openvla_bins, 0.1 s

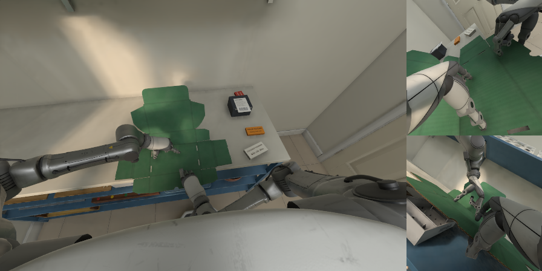R -89 203 683, -30 -4 95, -36 -92 -15, 29, tips 15 19 122, 16 82 124, 6 47 80, -11 44 71. L -186 101 734, 0 55 84, -95 25 -16, 75, tips 9 12 132, 16 -112 134, 6 -47 81, -11 -44 72. Base. Head -8 56. Camera 1479, 0 -56 -83

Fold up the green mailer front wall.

128 123 122 122 130 126 70 128 128 128 128 128 128 128 128 128 128 128 128 128 128 128 128 128 128 177 128 128 128 128 128 128 128 128 128 128 128 128 128 128 128 128 128
